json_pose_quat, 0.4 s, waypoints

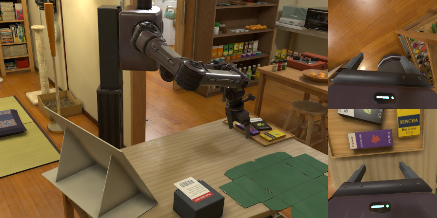R 518 -216 794, 24 14 -96, 52 -85 0, 100. L 534 229 748, 0 0 -100, 0 -100 0, 110. Base. Camera 153 -1602 1494, 1 92 -40, 100 1 3
{"right": {"position": [0.518, -0.216, 0.794], "rotation": [0.035, -0.954, -0.267, -0.135], "gripper": 0.100}, "left": {"position": [0.534, 0.229, 0.748], "rotation": [0.000, 1.000, 0.000, -0.002], "gripper": 0.110}, "base": [0.000, 0.000, 0.000]}

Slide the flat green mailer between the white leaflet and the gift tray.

{"right": {"position": [0.511, -0.375, 0.832], "rotation": [0.063, -0.937, -0.265, -0.217], "gripper": 0.060}, "left": {"position": [0.532, 0.228, 0.749], "rotation": [-0.001, 1.000, 0.000, 0.000]}}
